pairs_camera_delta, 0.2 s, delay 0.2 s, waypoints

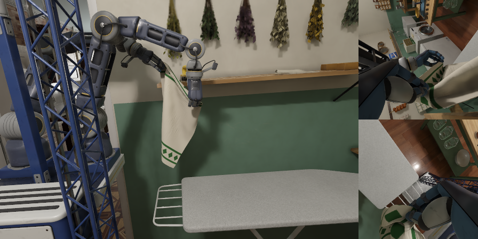R 68 -60 800, -3 57 82, 3 82 -57, 0, tips 12 27 103, 18 37 104, 4 34 103, -11 39 102. L -88 -227 865, 74 50 44, -38 -22 90, 0, tips 11 -38 103, 18 -40 105, 3 -43 107, -9 -47 104. Camera 1470, -7 -97 -24

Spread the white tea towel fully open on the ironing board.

R: position x=+3 y=+6 z=-1 rotation rx=-1.1 ry=+0.5 rz=-0.1 thumb thumb_x=+6 thumb_y=+34 thumb_z=-19 index index_x=-4 index_y=-20 index_z=-12 middle middle_x=+1 middle_y=-7 middle_z=-5 ring ring_x=+0 ring_y=+0 ring_z=+0 | L: position x=-2 y=-8 z=+1 rotation rx=-0.8 ry=+0.0 rz=-2.0 thumb thumb_x=+7 thumb_y=-34 thumb_z=-23 index index_x=-4 index_y=+23 index_z=-13 middle middle_x=+2 middle_y=+16 middle_z=-10 ring ring_x=-1 ring_y=+10 ring_z=-5
